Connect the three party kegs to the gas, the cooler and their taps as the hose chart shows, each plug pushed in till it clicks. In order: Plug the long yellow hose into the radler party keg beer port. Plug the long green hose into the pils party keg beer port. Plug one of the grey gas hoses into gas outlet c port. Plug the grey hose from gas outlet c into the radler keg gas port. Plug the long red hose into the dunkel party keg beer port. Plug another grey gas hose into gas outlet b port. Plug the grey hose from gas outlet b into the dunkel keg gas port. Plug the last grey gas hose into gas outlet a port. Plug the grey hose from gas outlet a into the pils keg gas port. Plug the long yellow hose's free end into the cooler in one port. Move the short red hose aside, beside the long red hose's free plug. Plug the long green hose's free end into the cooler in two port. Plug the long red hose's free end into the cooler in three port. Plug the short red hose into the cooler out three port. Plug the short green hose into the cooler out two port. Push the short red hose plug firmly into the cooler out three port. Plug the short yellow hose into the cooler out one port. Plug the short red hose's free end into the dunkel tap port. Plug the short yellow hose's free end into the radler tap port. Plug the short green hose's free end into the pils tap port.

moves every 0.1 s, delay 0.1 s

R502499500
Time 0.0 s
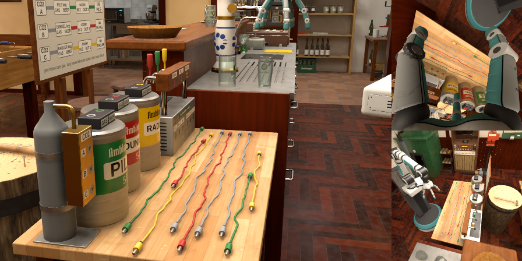C516 R574515654500600500442500419158t500410647i585472647m553573647r447573647l415472647e654437593

Rt500504500i496501500m498497500r502497500l504501500
Rt500507500i493502500m496494500r504494500l507502500
Rt500510500i491503500m494492500r506492500l509503500
Rt500510500i491503500m494492500r506492500l509503500
Rt500509500i490503500m494492500r506492500l510503500
Rt500506500i490504500m494491500r506491500l510504500
R501499500t500505500i490504500m494491500r506491500l510504500
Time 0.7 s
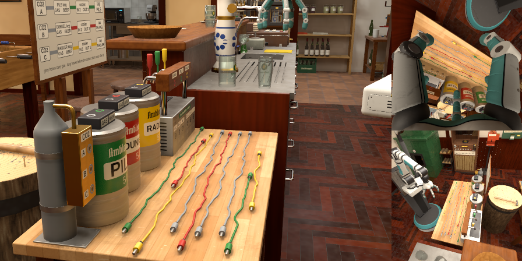C516 R574515654500600500442500419136t500424647i573476647m545562647r455562647l427476647e654437593

Rt500505500i490503500m494491500r506491500l510503500
Rt500506500i490503500m493491500r507491500l510503500
Rt500507500i489503500m493491500r507491500l511503500
Rt500508500i489503500m493491500r507491500l511503500
Rt500509500i489504500m493491500r507491500l511504500
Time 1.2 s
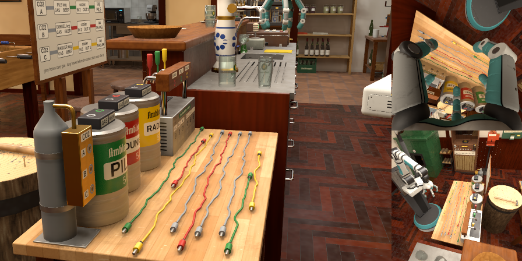C516 R574515654500600500442500419108t500433647i557481647m535548647r465548647l443481647e654437593

Rt500509500i489504500m493491500r507491500l511504500
Rt500509500i489504500m493491500r507491500l511504500
Rt500509500i489504500m493490500r507490500l511504500
Rt500510500i489504500m493490500r507490500l511504500
Rt500510500i493502500m497495500r503495500l507502500
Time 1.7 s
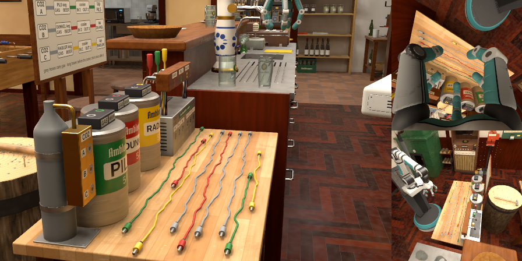C516 R574515654500600500442500419077t500447647i541487647m525535647r475535647l459487647e654437593

Rt500511499i494502499m497495499r503495499l506502499
Rt500511499i495501499m497496499r503496499l505501499
Rt500511500
Rt500504499i492502498m495494498r505494498l508502498
Rt500514494i478507490m486481490r514481490l522507490
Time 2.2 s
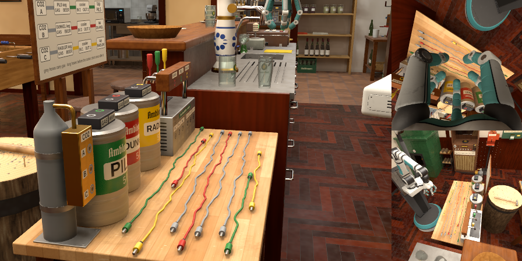C516 R574515654500600500442500419052t500464646i532490646m520527646r480527646l468490646e654437593

Rt500502500i501500501m501501501r499501501l499500501
Rt500505499i496502499m498496499r502496499l504502499
Rt500495503i512496505m507510505r493510505l488496505
hold
Rm504506502r496506502
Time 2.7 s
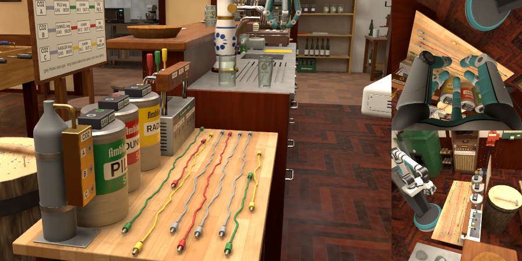C516 R574515654500600500442500419037t500471645i524492644m515520644r485520644l476492644e654437593

hold
hold
hold
hold
R503499500
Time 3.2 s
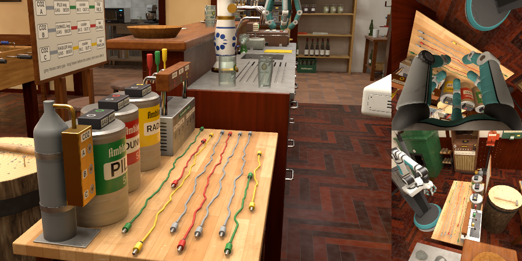C516 R574515654500600500442500419048t500467646i531490647m519526646r481526646l469490647e654437593

hold
hold
hold
B501501500
B507507500
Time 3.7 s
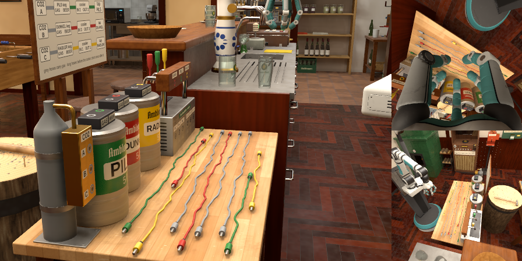C516 R575515654500600500442500419049t500467646i531490647m519526646r481526646l469490647e655437593

R501499501 B517517500
R498500500 B527528500
B535536500
B540540500
B540539501
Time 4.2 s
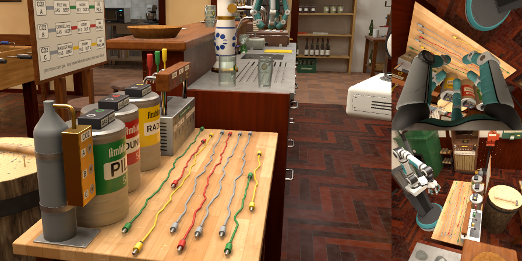C516 R560515651500600500442500419049t500467646i531490647m519526646r481526646l469490647e640437590

B536535501
B528529500
B519519500
B508508500
hold
